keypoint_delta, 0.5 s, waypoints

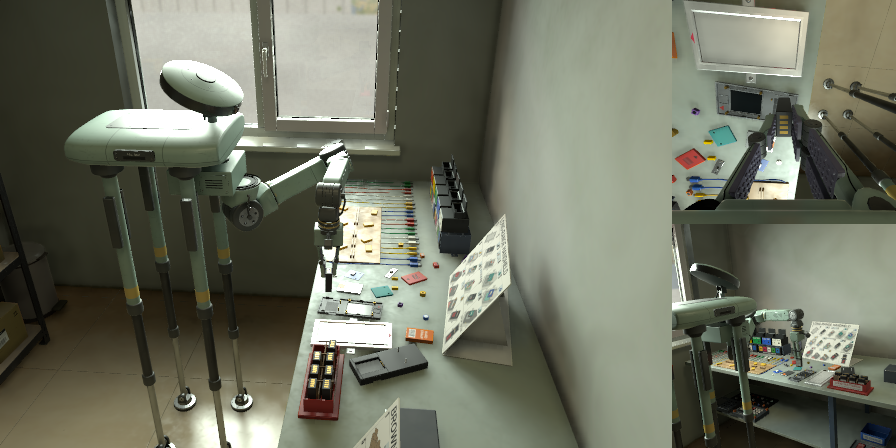R -21 874 1409, -1 100 0, -100 -1 2, 19. Base. Camera 1809, 0 46 89, 100 0 0

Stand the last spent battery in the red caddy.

R479490300497499496506500500 B500500500
